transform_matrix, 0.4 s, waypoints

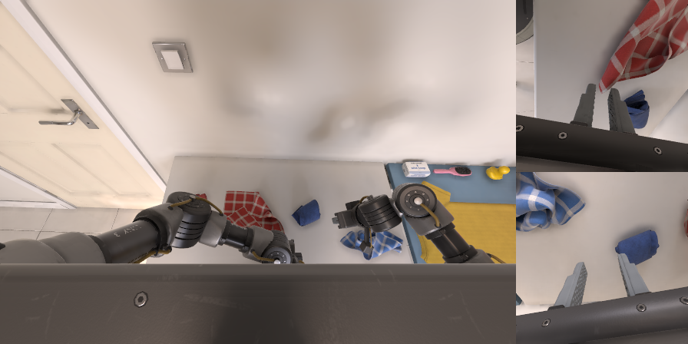R 357 -283 890, 25 7 -97, -21 98 2, 44. L 275 -99 809, 48 -11 -87, 88 3 48, 19. Base. Head 0 60. Camera 117 -1 1619, 50 0 -87, 0 -100 0
right matrix: -0.946 -0.210 0.249 0.357 -0.199 0.978 0.070 -0.283 -0.258 0.016 -0.966 0.890; gripper: 0.044
left matrix: 0.024 0.879 0.477 0.275 0.994 0.031 -0.107 -0.099 -0.108 0.476 -0.873 0.809; gripper: 0.019
base: 0.000 0.000 0.000
head: 0.000 1.046

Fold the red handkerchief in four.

right matrix: -0.946 -0.210 0.248 0.358 -0.199 0.978 0.069 -0.283 -0.257 0.016 -0.966 0.890
left matrix: -0.164 0.920 0.357 0.296 0.976 0.202 -0.074 -0.058 -0.141 0.336 -0.931 0.852; gripper: 0.022
